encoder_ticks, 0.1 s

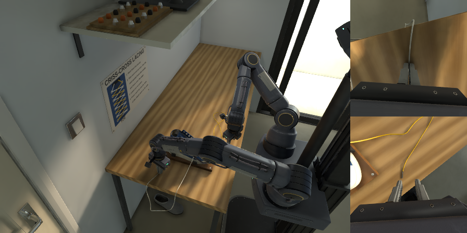R joints 15 47 50 129 -68 74 121, 309 -139 101, -2 -28 -96, -56 -79 25, 30. L joints -4 75 6 47 -30 63 87, 650 116 13, 0 0 -100, 92 -39 0, 3. Torso joints 535. Base. Camera 363 818 1047, 21 -73 -65, -96 -28 0
2215,2581,2622,3512,1278,2894,3426,30,2005,2898,2120,2586,1711,2767,3042,3,535,0,0,2048

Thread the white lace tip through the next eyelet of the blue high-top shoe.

2217,2581,2623,3509,1275,2896,3411,30,2003,2891,2119,2591,1712,2770,3043,3,535,0,0,2048
